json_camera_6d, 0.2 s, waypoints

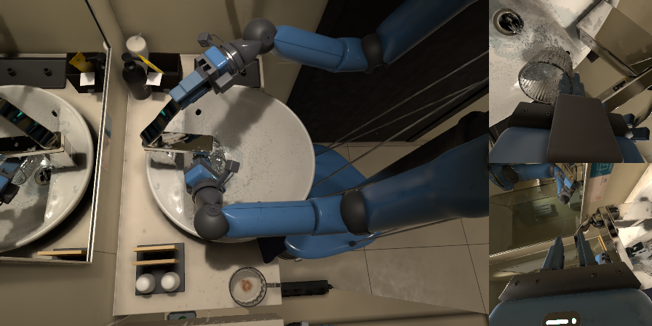R -138 -137 678, -77 63 -9, 6 21 98, 28. L -113 -22 821, -21 -64 74, -56 -54 -62, 7. Camera 909, 8 -32 -95
{"right": {"position": [-0.138, -0.137, 0.678], "rotation": [-0.631, -0.749, 0.201, 0.060, 0.211, 0.976], "gripper": 0.028}, "left": {"position": [-0.113, -0.022, 0.821], "rotation": [-0.801, 0.546, 0.245, -0.561, -0.543, -0.625], "gripper": 0.007}}

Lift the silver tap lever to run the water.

{"right": {"position": [-0.138, -0.137, 0.678], "rotation": [-0.632, -0.749, 0.201, 0.060, 0.211, 0.976], "gripper": 0.028}, "left": {"position": [-0.112, -0.022, 0.820], "rotation": [-0.802, 0.544, 0.247, -0.561, -0.542, -0.626], "gripper": 0.000}}
